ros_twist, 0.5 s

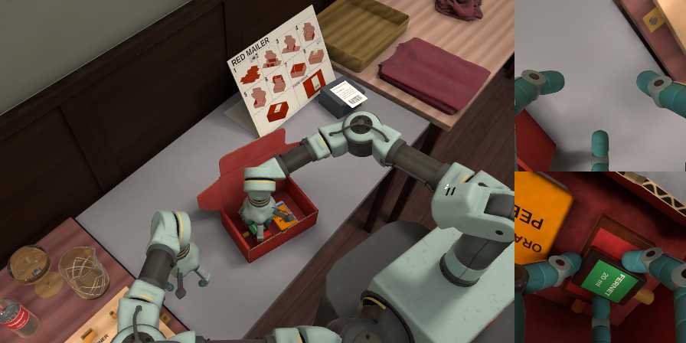R 493 94 33, 1 0 -100, 6 100 0, 41, tips 0 -27 146, 26 15 146, -25 15 146. L 443 361 134, 0 0 -100, -3 100 0, 72, tips 0 44 147, 38 -22 147, -38 -22 147. Base. Camera -26 481 1185, 48 -35 -81, -59 -80 0

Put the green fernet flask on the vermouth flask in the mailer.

right_twist: {linear: {x: 0.000, y: 0.000, z: 0.000}, angular: {x: 0.00, y: 0.00, z: 0.00}}
right_gripper: {position: 0.052}
right_thumb: {thumb_x: 0.000, thumb_y: -0.030, thumb_z: 0.006}
right_index: {index_x: 0.040, index_y: 0.019, index_z: 0.011}
right_middle: {middle_x: -0.039, middle_y: 0.016, middle_z: 0.011}
left_twist: {linear: {x: 0.000, y: 0.000, z: 0.000}, angular: {x: 0.00, y: 0.00, z: 0.00}}
left_gripper: {position: 0.052}
left_thumb: {thumb_x: 0.000, thumb_y: -0.014, thumb_z: 0.000}
left_index: {index_x: -0.014, index_y: 0.008, index_z: -0.001}
left_middle: {middle_x: 0.014, middle_y: 0.009, middle_z: -0.001}
cmd_vel: {linear: {x: 0.000, y: 0.000}, angular: {z: 0.000}}
